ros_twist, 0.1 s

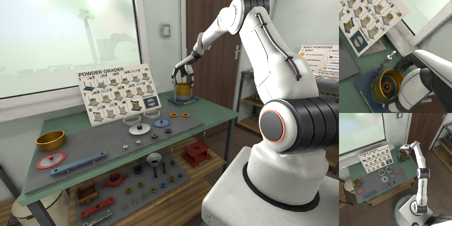R 696 -397 119, 0 -2 -100, 98 19 0, 93, tips 22 9 177, 33 124 178, 9 123 178, -15 61 79, -31 60 72. Base. Camera 56 403 392, 63 -64 -43, -73 -68 -6

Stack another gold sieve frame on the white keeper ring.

twist: {linear: {x: 0.004, y: 0.001, z: -0.003}, angular: {x: 0.00, y: 0.00, z: 0.00}}
gripper: {position: 0.091}
thumb: {thumb_x: -0.012, thumb_y: -0.282, thumb_z: 0.020}
index: {index_x: 0.013, index_y: 0.140, index_z: 0.004}
middle: {middle_x: 0.001, middle_y: 0.150, middle_z: 0.012}
ring: {ring_x: 0.000, ring_y: 0.000, ring_z: 0.000}
little: {little_x: 0.000, little_y: 0.000, little_z: 0.000}
cmd_vel: {linear: {x: 0.000, y: 0.000}, angular: {z: 0.00}}
